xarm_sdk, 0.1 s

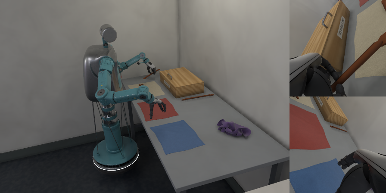R 373 -582 153, 5 -7 -100, 81 59 0, 96, tips 15 -12 123, 21 106 124, 4 106 125. L 477 369 66, 8 9 -99, -75 66 0, 4, tips 17 -33 106, 19 -59 108, 7 -44 64. Base. Camera 193 -1937 963, 7 89 -44, 99 -12 -8
right.set_servo_cartesian([372.8, -581.8, 153.3, 180.0, 4.9, 126.4])
right.set_gripper_position(850)
right.move_thumb(15.0, -12.1, 123.1)
right.move_index(21.2, 105.7, 124.2)
right.move_middle(4.1, 106.3, 125.3)
left.set_servo_cartesian([477.5, 368.6, 65.6, 180.0, 6.9, -131.0])
left.set_gripper_position(35)
left.move_thumb(17.4, -32.5, 106.1)
left.move_index(18.6, -58.9, 107.5)
left.move_middle(6.7, -44.2, 64.5)
base.move(0.0, 0.0, 0.0)

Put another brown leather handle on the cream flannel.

right.set_servo_cartesian([372.3, -581.7, 153.4, 180.0, 4.9, 126.4])
right.move_thumb(15.0, -12.0, 123.1)
right.move_index(21.2, 105.6, 124.3)
left.set_servo_cartesian([460.5, 343.9, 62.6, 180.0, 6.9, -124.5])
left.set_gripper_position(7)
left.move_thumb(17.1, -33.7, 105.0)
left.move_index(19.2, -55.0, 105.7)
left.move_middle(6.7, -44.3, 64.5)
base.move(0.0, -0.1, 0.0)
